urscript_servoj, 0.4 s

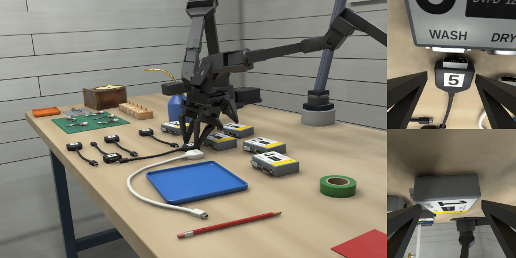R joints 42 19 122 -97 -46 52, 277 -84 36, -20 78 -60, -97 -24 1, 66. L joints 57 53 46 -19 70 60, 446 -11 22, 36 -1 -93, 3 100 0, 53. Camera 908 851 291, -47 -85 -23, -87 49 -6
servoj([0.7249, 0.3375, 2.1247, -1.6983, -0.7993, 0.8998]) # right
rq_move(0) # right
servoj([0.9942, 0.9333, 0.7950, -0.3243, 1.2186, 1.0488]) # left
rq_move(50) # left

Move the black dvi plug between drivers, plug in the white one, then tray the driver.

servoj([0.7280, 0.3535, 2.1158, -1.6839, -0.7973, 0.8844]) # right
rq_move(1) # right
servoj([0.9909, 0.9468, 0.7873, -0.3254, 1.2151, 1.0501]) # left
rq_move(49) # left
